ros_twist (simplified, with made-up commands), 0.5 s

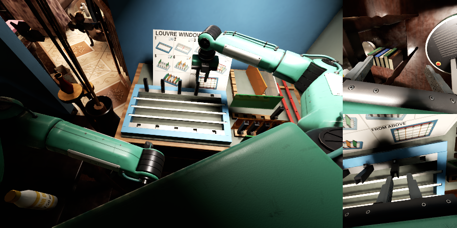R 597 -395 161, 1 0 -100, -49 -87 0, 29. L 298 65 90, 16 46 -87, -66 -61 -44, 110. Base. Head -24 56. Camera 122 -30 712, 52 -23 -83, -40 -92 0

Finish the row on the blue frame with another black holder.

right_twist: {linear: {x: -0.168, y: -0.170, z: 0.024}, angular: {x: 0.00, y: 0.00, z: 0.00}}
right_gripper: {position: 0.029}
left_twist: {linear: {x: 0.000, y: 0.000, z: 0.000}, angular: {x: 0.00, y: 0.00, z: 0.00}}
left_gripper: {position: 0.110}
cmd_vel: {linear: {x: 0.000, y: 0.000}, angular: {z: 0.000}}
head: {pan: 0.00, tilt: 0.00}
